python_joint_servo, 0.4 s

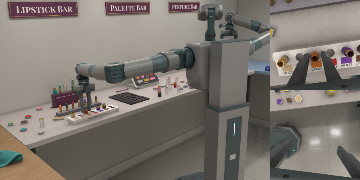R joints 161 80 -131 120 -65 110 -139, 381 -475 308, 0 0 -100, 0 -100 0, 128. L joints 98 104 -102 97 -92 86 8, 327 737 51, 0 0 -100, 26 -97 0, 36. Torso joints 686. Base. Camera -1314 1193 622, 87 -42 -26, -45 -89 -3
right.servo_j([2.812, 1.389, -2.285, 2.098, -1.137, 1.916, -2.432])
right.gripper.move(0.128)
left.servo_j([1.704, 1.821, -1.773, 1.693, -1.613, 1.504, 0.140])
left.gripper.move(0.036)
torso.move(0.686)
base.move(0.000, 0.000, 0.000)

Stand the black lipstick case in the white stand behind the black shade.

right.servo_j([2.810, 1.390, -2.286, 2.099, -1.139, 1.914, -2.432])
left.servo_j([1.771, 1.798, -1.619, 1.772, -1.586, 1.725, 0.236])
